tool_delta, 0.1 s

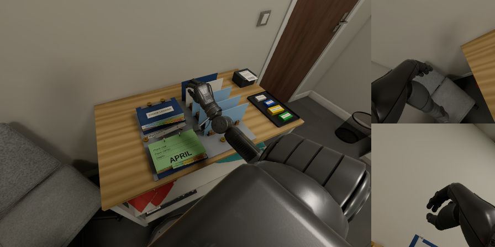R 17 414 549, -49 32 81, -18 -95 26, 7, tips 14 36 124, 24 58 125, 7 58 126, -10 40 66, -22 39 60. L -465 222 235, 0 100 0, 62 0 -79, 96, tips 15 12 123, 21 -106 124, 4 -106 125, -13 -107 122, -28 -104 102. Base. Head -38 50. Camera 663, 0 77 64, 100 0 0

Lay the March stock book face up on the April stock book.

R446509528514503499500t500501500m500501500r500500499l500500500 L500500500 B500500500
